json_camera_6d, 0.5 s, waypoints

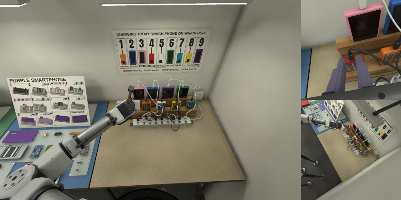R -111 17 809, -3 -10 99, 100 -3 3, 19. Base. Head -3 44. Camera 725, 0 -72 -69
{"arm": {"position": [-0.111, 0.017, 0.809], "rotation": [-0.029, -0.995, -0.096, 0.999, -0.032, 0.031], "gripper": 0.019}, "base": [0.000, 0.000, 0.000], "head": [-0.047, 0.767]}

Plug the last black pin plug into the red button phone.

{"arm": {"position": [-0.082, 0.060, 0.748], "rotation": [-0.030, -0.995, -0.090, 0.999, -0.033, 0.031], "gripper": 0.019}, "base": [0.000, 0.000, 0.000], "head": [-0.047, 0.767]}
